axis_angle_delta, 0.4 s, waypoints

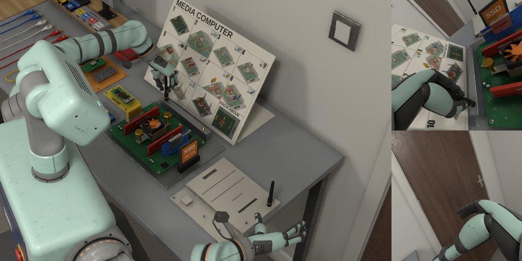R 439 -176 257, 72 60 -34, 67 -73 11, 81, tips 13 -10 103, 18 89 104, 3 90 105. L 494 500 84, -1 1 -100, -73 69 2, 6, tips 14 -30 103, 18 -50 106, 3 -48 106. Base. Camera -85 -733 1306, 34 61 -72, 88 -48 1

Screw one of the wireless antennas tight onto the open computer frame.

right position: 0.1 0.0 0.0; rotation: 0.71 0.52 -0.48 0.1
left position: 0.0 -0.3 0.0; rotation: 0.00 -0.01 1.00 45.5; gripper: 0.9; thumb: 0.0 0.0 0.0; index: -0.1 -0.2 0.0; middle: 0.0 -0.3 0.0
base: 0.0 0.0 0.0
